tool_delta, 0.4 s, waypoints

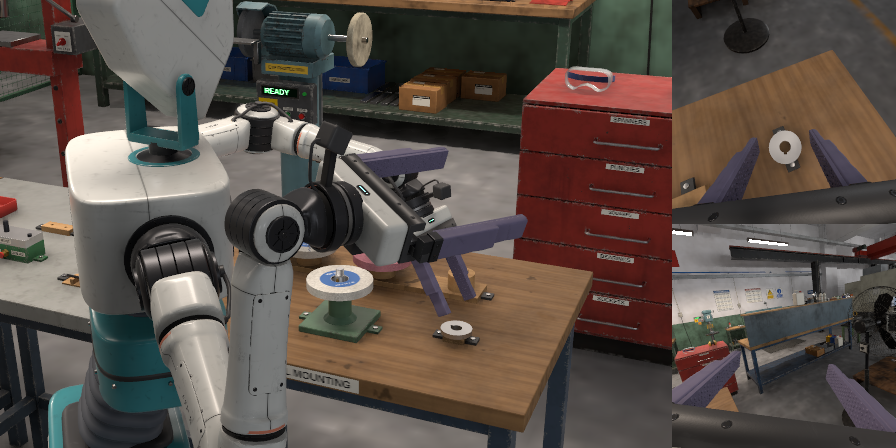R 145 360 994, 83 7 55, 51 28 -81, 128. L 210 787 1590, 40 86 -33, -63 0 -78, 75. Base. Camera 864, 0 37 93, 100 1 0

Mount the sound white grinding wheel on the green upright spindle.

R500500500 L500499506498501505500 B500500500
